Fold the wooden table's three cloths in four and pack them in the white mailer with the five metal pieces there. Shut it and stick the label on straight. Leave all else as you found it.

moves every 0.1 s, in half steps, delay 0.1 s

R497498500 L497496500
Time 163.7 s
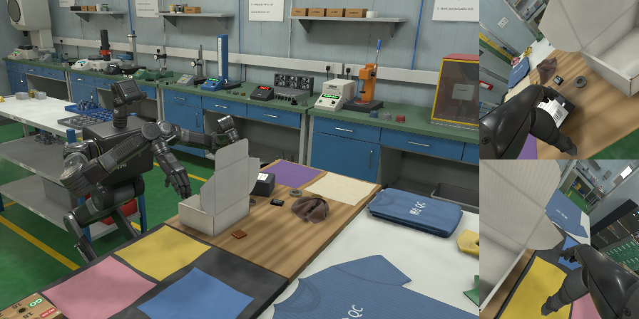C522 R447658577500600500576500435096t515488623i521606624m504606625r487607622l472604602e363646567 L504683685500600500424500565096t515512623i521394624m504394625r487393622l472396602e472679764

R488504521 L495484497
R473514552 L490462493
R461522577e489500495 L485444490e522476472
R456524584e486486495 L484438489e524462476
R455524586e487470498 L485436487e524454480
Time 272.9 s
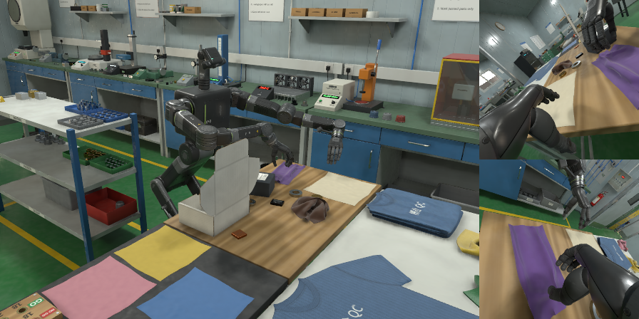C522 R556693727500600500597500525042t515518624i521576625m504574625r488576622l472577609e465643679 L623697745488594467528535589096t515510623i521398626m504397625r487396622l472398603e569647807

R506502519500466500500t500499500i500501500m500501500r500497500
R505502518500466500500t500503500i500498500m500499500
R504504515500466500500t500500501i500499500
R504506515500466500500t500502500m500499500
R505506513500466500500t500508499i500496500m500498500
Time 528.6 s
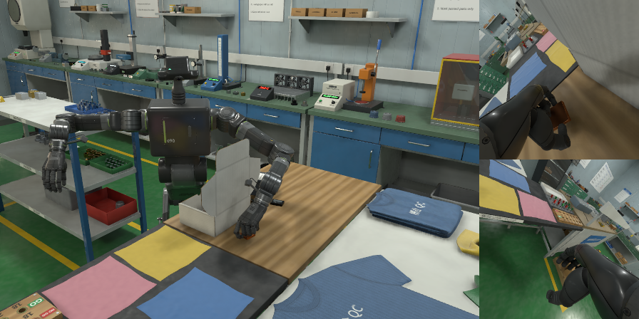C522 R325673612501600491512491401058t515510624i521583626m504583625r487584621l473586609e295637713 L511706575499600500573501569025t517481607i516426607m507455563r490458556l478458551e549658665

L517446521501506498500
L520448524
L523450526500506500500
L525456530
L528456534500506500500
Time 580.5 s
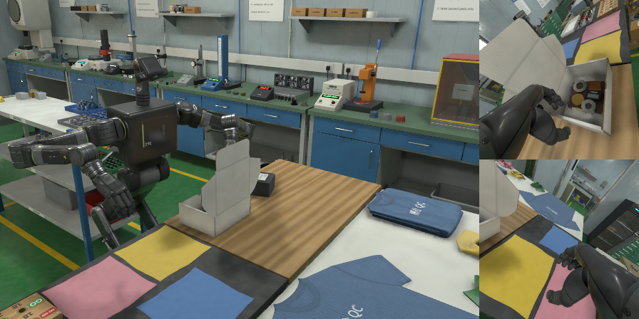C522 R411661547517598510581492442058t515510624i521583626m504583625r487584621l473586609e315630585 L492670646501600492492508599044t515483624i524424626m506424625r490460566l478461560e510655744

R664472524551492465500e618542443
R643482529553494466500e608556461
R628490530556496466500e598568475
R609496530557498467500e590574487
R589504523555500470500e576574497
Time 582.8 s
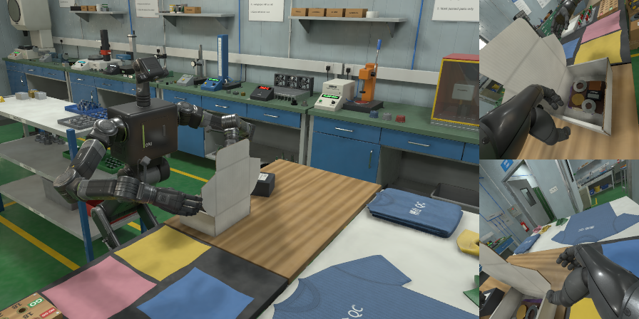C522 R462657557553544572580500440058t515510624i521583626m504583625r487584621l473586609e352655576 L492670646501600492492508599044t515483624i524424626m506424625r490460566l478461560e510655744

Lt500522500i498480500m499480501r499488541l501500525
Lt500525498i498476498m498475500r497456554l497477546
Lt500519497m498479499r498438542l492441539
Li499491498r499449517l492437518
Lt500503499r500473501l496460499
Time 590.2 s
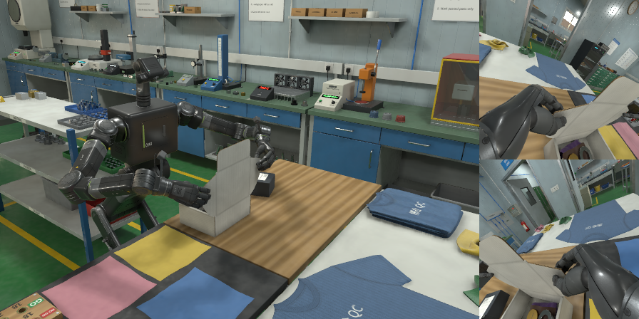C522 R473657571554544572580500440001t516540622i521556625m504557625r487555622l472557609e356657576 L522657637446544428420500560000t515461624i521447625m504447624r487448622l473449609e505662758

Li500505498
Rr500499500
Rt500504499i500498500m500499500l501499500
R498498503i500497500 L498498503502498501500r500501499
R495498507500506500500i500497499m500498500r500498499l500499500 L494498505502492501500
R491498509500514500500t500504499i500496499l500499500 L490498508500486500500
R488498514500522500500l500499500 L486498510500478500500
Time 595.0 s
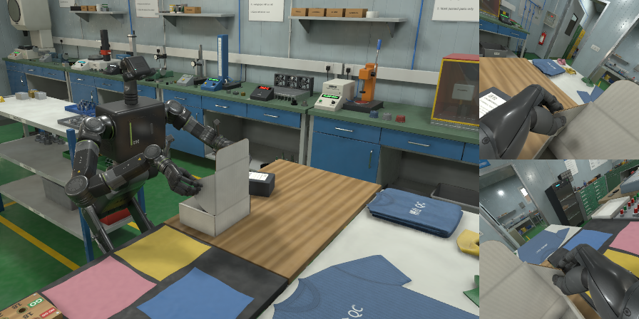C522 R466657584590544498498500400000t516541623i520555625m504556625r487556622l472553610e354668590 L508657639528545415405500468000t515461624i521447625m505447625r487447622l473449609e482676738

R530498489e527496504 L528496488 B485496500
R527496489 L525496488 B486496500
R524496490 L522498489 B486497500
R523496492 L521498490 B488497500
R520496492 L519496491 B489498500
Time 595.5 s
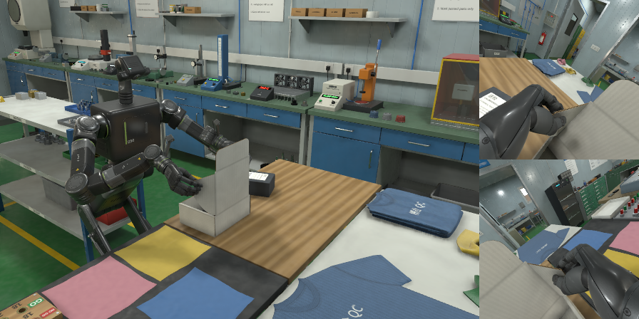C522 R466657584590544498498500400000t516541623i520555625m504556625r487556622l472553610e353667594 L508657639528545415405500468000t515461624i521447625m505447625r487447622l473449609e476675740

R516496494 L516496494 B491498500
R512496496 L512496494 B493498500
R511496498 L509496497 B495498500
B497499500
L500498500
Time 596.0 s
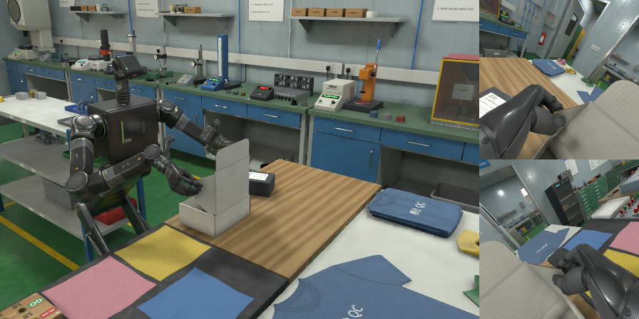C522 R466657583590544498498500400000t516541623i520555625m504556625r487556622l472553610e352667597 L508657639528545415405500468000t515461624i521447625m505447625r487447622l473449609e473674741

R500498503 L499498502
Lt502493498i500504499
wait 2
R498498506500502500500 L494498501500498500500
R499498509499504502500 L490498500500496500500
R497498515500506503500 L484498499500494500500
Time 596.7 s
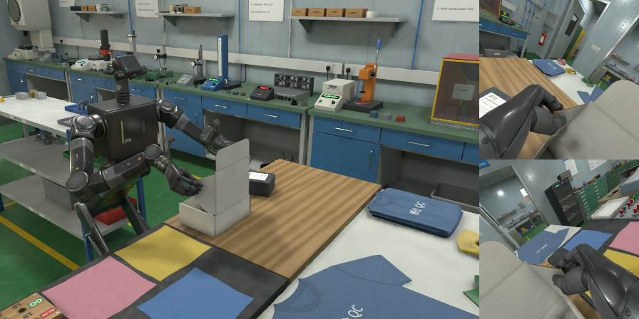C522 R466657584590544497497500400000t516541623i520555625m504556625r487556622l472553610e352667597 L508657639529545415405500468000t516461624i521447626m505447625r487447622l473449609e472674741

R496498519500508503500 L480498498502492501500
R496500524500510503500 L477500498502492501500
R497500525500510503500 L475502497502492501500
R496502527500510503500 L474502499502492501500
R495504528500508503500t501505499i500494498m500498500r501497499 L471504497503492502500
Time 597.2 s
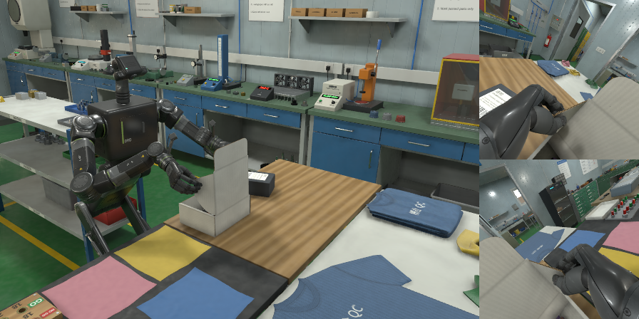C522 R466658587588546491490500401000t516541623i520556625m504556625r487556622l472553610e356668599 L504658639534546418408500462000t516461624i522446626m505447625r487448621l473449609e471675737

R494506530500508503500 L471506499503492502500
R493508527500508503500 L471508499502492501500
R493510527500508503500 L471510499502492501500
R493510527500506503500 L471512499503494502500
R493512524500506503500 L472514498503494502500
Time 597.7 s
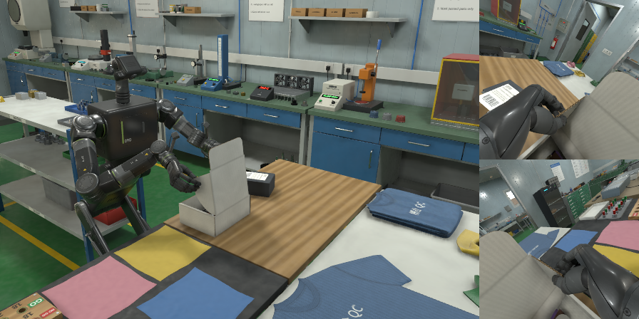C522 R464660593587548485483500401000t516540624i521556625m504555625r488553621l472553610e359670601 L499659639540547421411500455000t517461624i522444626m505447625r488449621l473449609e468677732

R492514521500506503500 L474514499503496502500
R494516523500504503500e505504506 L472516498503496502500
R494516523500502503500 L474518499503498502500t499494498
R495516518500502503500 L480516498503498502500
R495514514m500501500 L482514497
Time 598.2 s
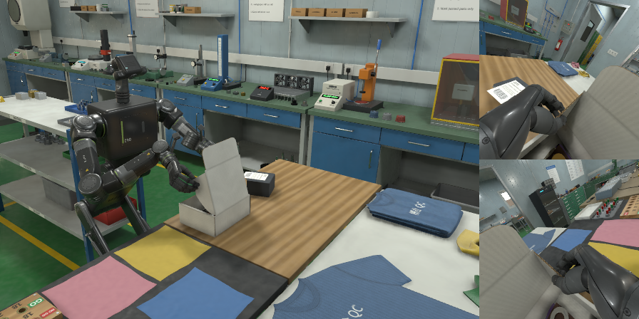C522 R462663598585549481479500402001t516540624i521557625m504555625r488553621l472553610e361671603 L494662640543549424413500451002t517461624i522442627m505446625r488449621l473449609e466679730

R499510509500500503500 L488510496
Le503498500
Rt500506498i500493498m500498499
hold
Li498510497
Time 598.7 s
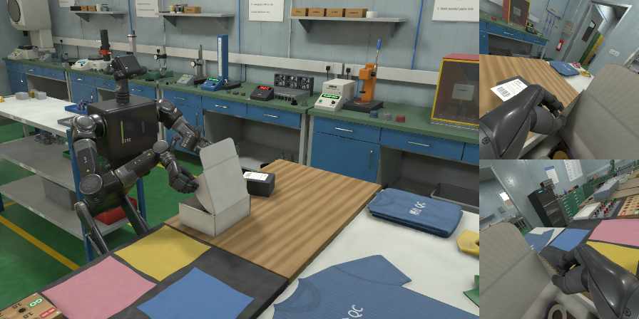C522 R461664599585549480478499403001t516540624i522558626m504555625r488553621l472553610e361672604 L493664640544549425413500450002t516461624i522441627m505446625r488449621l473449609e466679729

R502504504 L493506495
R499508504 L492510497
R498510506503500502500 L490512498503502502500
R498512506 L488514499
R498514506502500504500 L488514496502502504500t500495499
R497516508 L490516498
R497516508i499492497m500500501 L490516498502504504500
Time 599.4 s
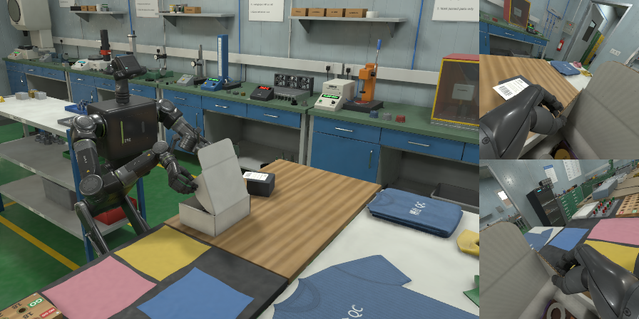C522 R461665599584550480477500403001t516540624i522558626m504555625r488553621l472553610e361673604 L491665641544550426414501449003t516461624i521441627m505445625r488449621l473449609e465680729

R498516506502498504500 L490516500
R498516506 L491516499503502502500
R497516505502500504500 L491516499503502502500
R497516505 L491516499
R498516503 L493516500502504504500
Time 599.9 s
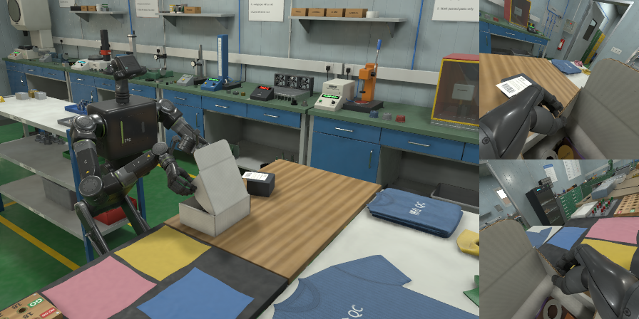C522 R459668601583551480476500403001t516540624i521558625m504555626r488553621l472553610e360674605 L489668641544551426414501449004t516462625i521441627m505446625r488449621l473449609e464681730

R498516503502498504500t499506498i499492498m500498498 L493516500
R497516505 L493516500502502504500
R497518505m500500499 L493516500
R497518505 L493514500t500493498i500511496
R496516502 L494514501
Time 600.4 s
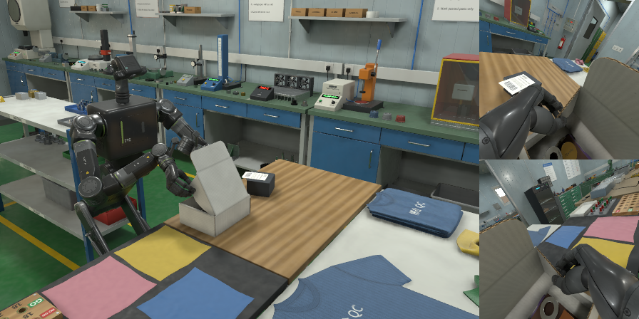C522 R458670602583553480476500403001t516540624i521558626m504554624r488553621l472553610e359676605 L488671642543553427414500450003t516462625i521441627m505446625r488449621l473449609e463683731

R496516502500498503500e495500497 L494514501503502502500
R498518503502498504500e495498497 L494514501
R497518505 L493514500
R498516503 L493514500
R498518503500500503500 L494516501502504504500
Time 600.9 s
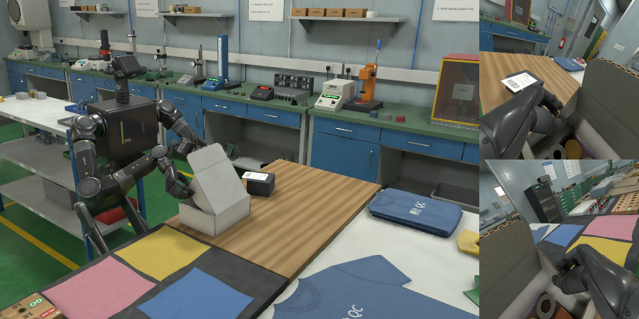C522 R457673602582553481477501403001t516540624i521558626m504555625r488553621l472553610e358676605 L487673643543554427414500449003t515462624i522442627m505447625r488449621l473449609e463684732

R498516503 L494514501i498511497m500501500
R498516503 L496512499e504498505
R499512502500498503500 L496510499502502501500
L498506499
hold
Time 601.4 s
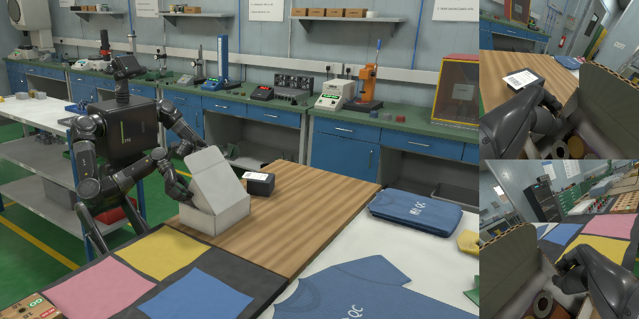C522 R456676603582554480476500403001t516540624i521557626m504555625r488553621l472553610e357677606 L486676644542555427413500450003t515462624i521442627m505447625r488449621l473449609e463685733

hold
R500498500500500500500
hold
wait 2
R500498500500500500500
hold
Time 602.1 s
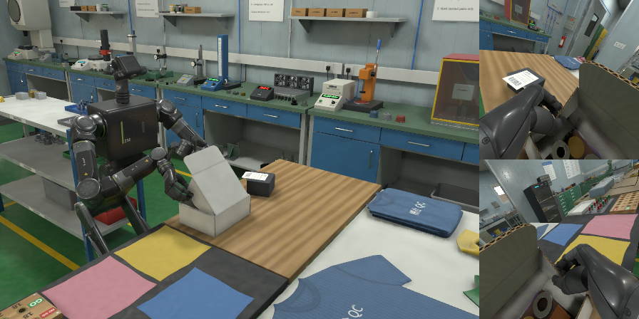C522 R456675603582554480476500403001t516540624i521557626m504555625r488553621l472553610e357677605 L486676644542555428413500450002t515462624i521442627m505447625r488449621l473449609e463685733

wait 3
Rt500503499i500496499m500499500 Lt501490497i499515495m500502499
Rt500501500i500499500m500499500 Lt502488496i499516494
Rt500499500i500501500m500501500r500501500l500501500 Li499515495
Rt500498500i500502500m500503500r500502500l500502500 Lt501488496i500514495
Rt500498500i500502500m500504500r500503500l500503500
Rt500497500i500502500m500504500r500504500l500504500
Rt500492500i500507499m500508500r500509500l499510500
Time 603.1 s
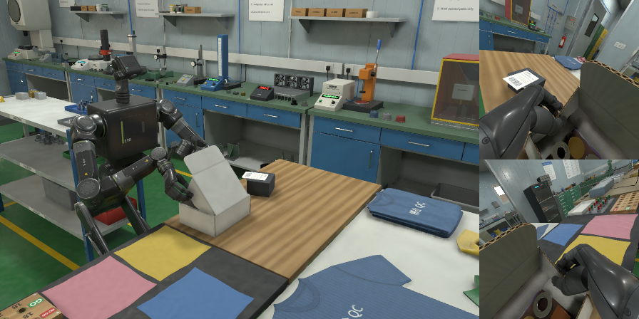C522 R456675603582554480476500403006t515538624i521561626m504558625r488555621l472555609e357677605 L486676644542555428414500450001t516461624i522443627m505448625r488449621l473449609e463684733

Rt500491500i500508498m500508500r500510500l500511500
Rr500509500
Rm500503501l501506500
Rt500498501i500499501
R497498500
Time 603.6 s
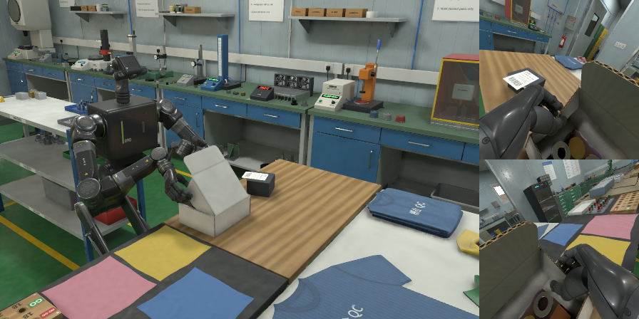C522 R456675603582554480476500403024t515529624i521569624m504566625r488567621l473568610e357677605 L486676644542555428414500450001t517461624i523443627m505448625r488449621l473449609e463684733

Rt500499500
hold
Ri500499500
Ri500498500
hold
R497498500t500498500i500501499m500502499r500502500l500503500
R486494502502498501500t500492500i500508499m500508499r500508500l500508500
R471488504t500487500i501515499m500513500r500513500l500513500 Lt499489496i498515494
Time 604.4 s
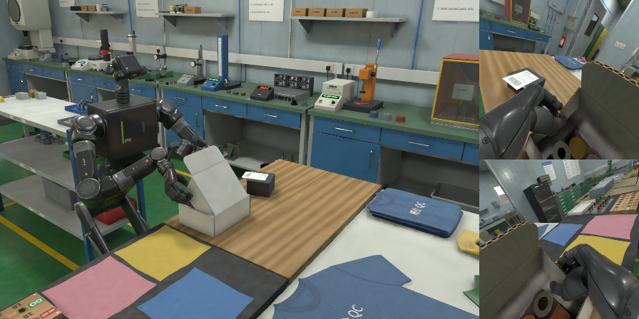C522 R456675603582554480476500403026t515526624i521567625m504567625r488568621l473570610e356677605 L486676644542555428414500450001t517461624i523443627m505448625r488449621l473449609e463684733

R457478506t500483500i500518500m500517500r500514501l500516500
R451470507499500502500t500484500i500516500m500516500r500515500l500513499
R455468508493494503500i500509500r500511500
R464470506486488502500t500494500m500505500
R473474508481484503500e466478476
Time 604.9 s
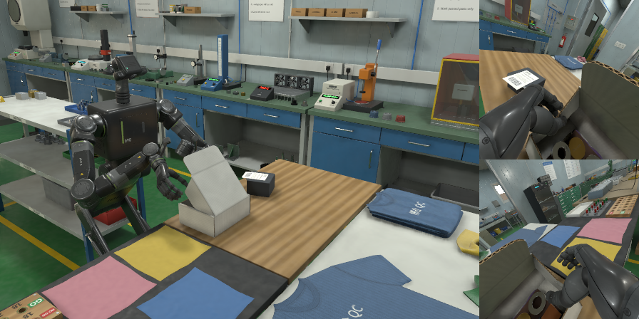C522 R447671605581555481478499402066t515507624i521589625m504588625r488587622l473588609e352677603 L486676644542555428414500450001t516461624i523443627m505448625r488449621l473449609e463684733

R475476507478482504500e467476477
R478478507478482504500e467478477
R481480506481482503500e467482482
R484480506481482503500e468480483
R487480505481482503500
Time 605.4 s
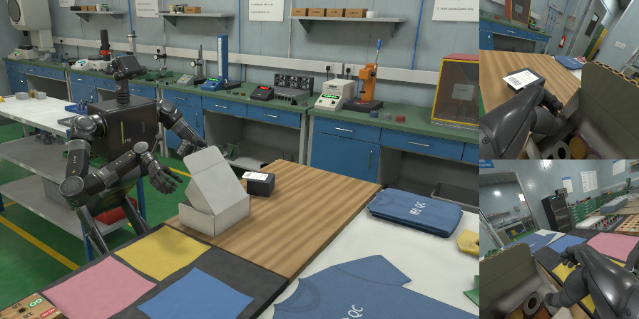C522 R442665606582555483492482402070t515504624i521589625m504589625r488590622l473589609e344672598 L486676644542555428414500450001t516461624i523443627m504448625r488449621l473449609e463685733

R488480504479484502500
R492478501481484503500
R496478502481482503500
R499478502479482505500
R500478500479482502500
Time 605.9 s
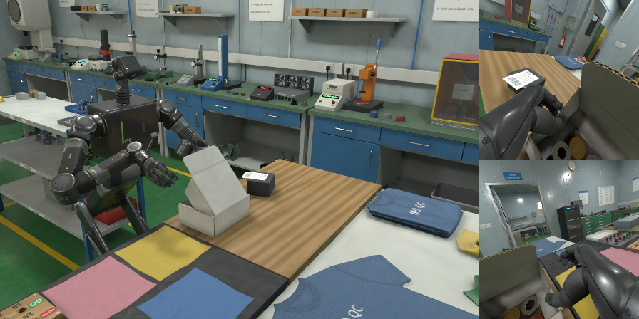C522 R439661607582555486507466406070t515504624i521589625m504589625r488590622l473589609e337667595 L486676644542555428414500450001t516461624i523443627m504448625r488449621l473449609e463685733

R500476500479484502500
R500474500481484503500
R500474500481482503500
R502476501481482503500e476470488
R503478500479482502500e478470490
